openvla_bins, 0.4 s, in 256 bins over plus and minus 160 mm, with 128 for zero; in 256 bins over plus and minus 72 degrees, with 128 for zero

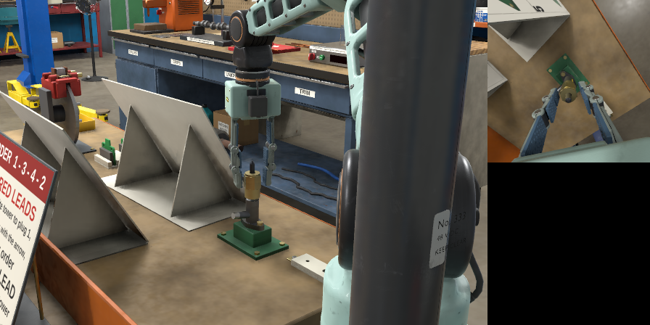R 17 23 1155, 0 95 32, 98 -8 21, 45. Base. Camera 535, 0 -95 -32

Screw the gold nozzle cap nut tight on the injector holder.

128 128 128 128 128 128 7 128 128 128
